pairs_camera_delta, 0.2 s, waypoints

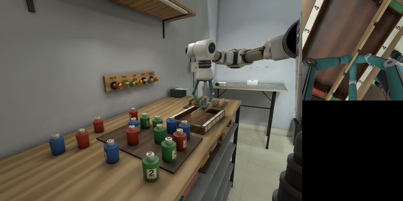R 270 39 767, 6 96 26, 75 12 -65, 0, tips 0 -8 199, 4 2 199, -4 3 198. Base. Camera 303, -5 -97 -23

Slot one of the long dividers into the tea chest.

position x=-1 y=+6 z=+3 rotation rx=+0.4 ry=+0.5 rz=+0.1 grip=+28 thumb thumb_x=+0 thumb_y=+24 thumb_z=-10 index index_x=-19 index_y=-20 index_z=-12 middle middle_x=+19 middle_y=-20 middle_z=-13 | base forward=+0 left=+0 turn_left=+0.0
